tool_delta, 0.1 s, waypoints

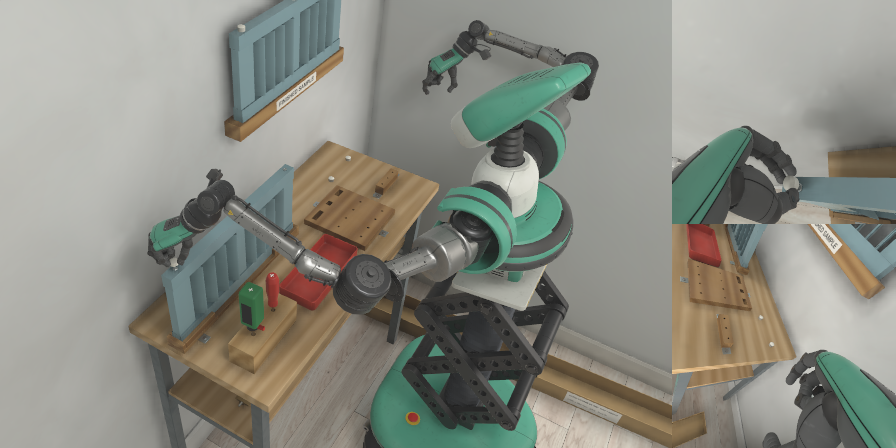R 388 1063 1802, 0 100 1, -96 0 -26, 41, tips 16 9 116, 15 85 118, 6 43 74, -9 40 66, -21 39 59. L -292 1015 971, -2 100 -1, 100 2 -1, 11, tips 15 -32 124, 24 -58 125, 7 -58 125, -10 -42 57, -22 -41 52. Base. Camera 1291, 4 68 74, 100 -6 0

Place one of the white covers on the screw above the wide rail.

R500500500500500500499t500501500i500499500m500500500r500500500l500500500 L500501505500500500489t500494499i499503499m500503499r500501502l500500500 B500500500
